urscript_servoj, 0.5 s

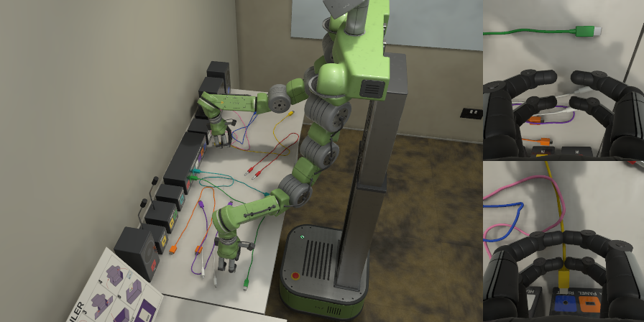R joints -11 25 24 45 128 140 43, 536 -99 909, -26 -2 -97, -7 100 0, 0, tips 19 -6 132, 18 5 133, -18 8 130, -18 -8 130. L joints 51 6 21 84 124 144 -17, 350 526 924, 0 0 -100, 0 100 0, 14, tips 19 15 130, 18 -15 130, -18 -16 130, -18 15 130. Torso joints 817. Base. Camera 59 1323 2249, 20 -69 -70, -97 -24 -4
servoj([-0.1934, 0.4302, 0.4235, 0.7902, 2.2362, 2.4423, 0.7566]) # right
rq_move(255) # right
set_thumb([0.019, -0.006, 0.132]) # right
set_index([0.018, 0.005, 0.133]) # right
set_middle([-0.018, 0.008, 0.130]) # right
set_ring([-0.018, -0.008, 0.130]) # right
servoj([0.8909, 0.1013, 0.3617, 1.4713, 2.1579, 2.5067, -0.3034]) # left
rq_move(226) # left
set_thumb([0.019, 0.015, 0.130]) # left
set_index([0.018, -0.015, 0.130]) # left
set_middle([-0.018, -0.016, 0.130]) # left
set_ring([-0.018, 0.015, 0.130]) # left
set_torso([0.817])
set_base([0.000, 0.000, 0.0000])

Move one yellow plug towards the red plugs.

servoj([-0.4300, -0.1548, 1.0124, 0.8970, 1.9237, 2.6374, -0.0154]) # right
rq_move(254) # right
set_thumb([0.019, -0.001, 0.129]) # right
set_index([0.018, -0.004, 0.127]) # right
set_middle([-0.018, 0.003, 0.127]) # right
set_ring([-0.018, -0.003, 0.127]) # right
servoj([0.8889, 0.1020, 0.3611, 1.4710, 2.1575, 2.5062, -0.3012]) # left
set_index([0.018, -0.016, 0.131]) # left
set_middle([-0.018, -0.015, 0.130]) # left
set_ring([-0.018, 0.016, 0.131]) # left
set_base([0.000, 0.000, -0.0001])
